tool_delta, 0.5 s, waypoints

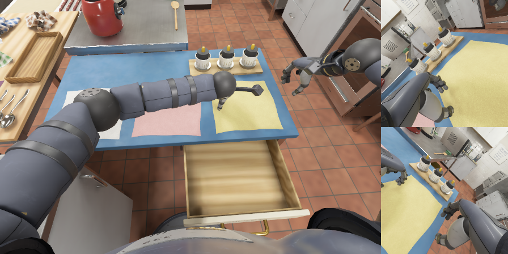R 344 450 448, 0 100 2, -26 -2 97, 40, tips 15 19 125, 24 74 125, 6 75 125, -10 40 66, -21 39 60. L 114 541 455, 0 100 2, -13 2 -99, 40, tips 15 -20 125, 23 -75 125, 6 -75 125, -10 -40 66, -21 -39 60. Base. Head -5 58. Camera 1429, 0 85 53, 100 0 0

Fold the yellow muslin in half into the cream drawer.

R518521549500500500501t500500500r500500500l500500500 L499500507500500499499t500500500i500501500m500500500r500500499l500500499 B500500500
